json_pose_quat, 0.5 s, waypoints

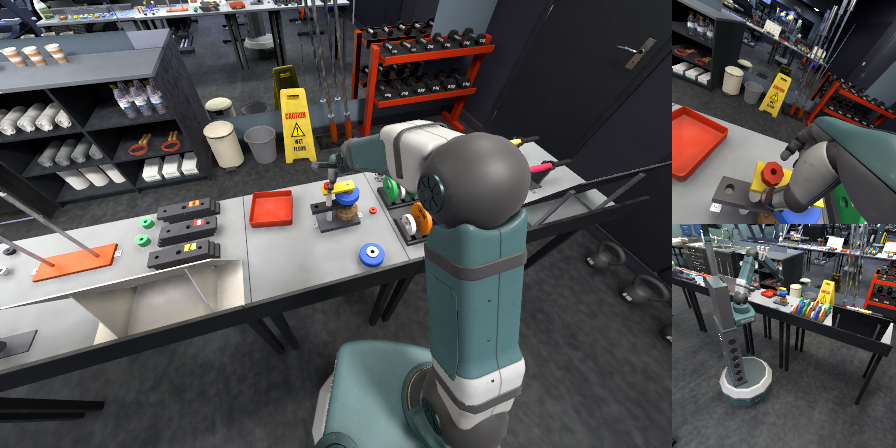R 591 321 990, -4 25 -97, 98 18 0, 28, tips 15 17 124, 15 76 125, 6 44 74. Base. Head 11 53. Camera 13 188 1543, 60 12 -79, 19 -98 0
{"arm": {"position": [0.591, 0.321, 0.990], "rotation": [0.097, -0.636, -0.761, -0.082], "gripper": 0.028, "thumb": [0.015, 0.017, 0.124], "index": [0.015, 0.076, 0.125], "middle": [0.006, 0.044, 0.074]}, "base": [0.000, 0.000, 0.000], "head": [0.194, 0.919]}

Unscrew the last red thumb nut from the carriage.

{"arm": {"position": [0.589, 0.324, 0.980], "rotation": [0.099, -0.636, -0.761, -0.084], "gripper": 0.022, "thumb": [0.015, 0.023, 0.124], "index": [0.015, 0.071, 0.125]}}
